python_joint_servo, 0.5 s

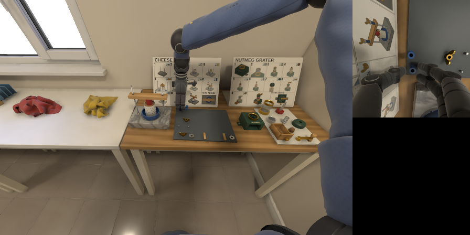R joints 122 23 -126 103 -62 23 -5, 772 -105 870, 0 0 -100, -99 16 0, 26, tips 0 -24 177, 15 25 178, -15 23 178. Torso joints 527. Base. Head -6 42. Camera 139 -13 1349, 73 -8 -68, -11 -99 0
arm.servo_j([2.132, 0.407, -2.208, 1.797, -1.075, 0.410, -0.079])
arm.gripper.move(0.026)
arm.move_thumb(0.000, -0.024, 0.177)
arm.move_index(0.015, 0.025, 0.178)
arm.move_middle(-0.015, 0.023, 0.178)
torso.move(0.527)
base.move(0.000, 0.000, 0.000)
head.move(-0.106, 0.738)

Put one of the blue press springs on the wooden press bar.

arm.servo_j([2.125, 0.402, -2.223, 1.799, -1.055, 0.399, -0.072])
arm.gripper.move(0.010)
arm.move_thumb(0.000, -0.014, 0.177)
arm.move_index(0.015, 0.017, 0.178)
arm.move_middle(-0.015, 0.016, 0.178)
torso.move(0.528)
